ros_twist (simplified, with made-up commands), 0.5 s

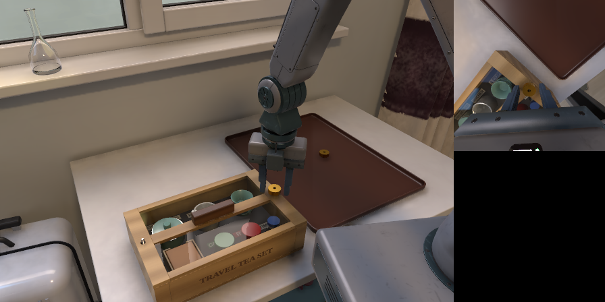R 352 241 102, 1 -1 -100, -36 -93 0, 40. Base. Camera -236 413 594, 83 -10 -55, -12 -99 -1

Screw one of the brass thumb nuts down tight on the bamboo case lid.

twist: {linear: {x: 0.000, y: 0.000, z: 0.000}, angular: {x: 0.00, y: 0.01, z: 2.21}}
gripper: {position: 0.040}
cmd_vel: {linear: {x: 0.000, y: 0.000}, angular: {z: 0.000}}
